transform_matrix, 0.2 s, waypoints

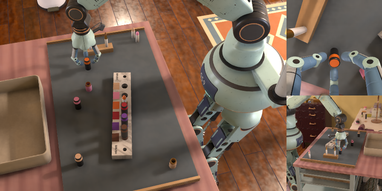R 542 -195 64, 0 1 -100, 5 100 1, 35, tips 0 -26 146, 22 12 146, -22 13 146. Base. Camera 596 783 1073, -18 -58 -79, -96 27 2
matrix: -0.999 0.045 -0.002 0.542 0.045 0.999 0.008 -0.195 0.002 0.008 -1.000 0.064; gripper: 0.035; thumb: 0.000 -0.026 0.146; index: 0.022 0.012 0.146; middle: -0.022 0.013 0.146
base: 0.000 0.000 0.000

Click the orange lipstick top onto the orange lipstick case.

matrix: -0.999 0.046 -0.001 0.542 0.046 0.999 0.008 -0.195 0.001 0.008 -1.000 0.039; middle: -0.023 0.013 0.146
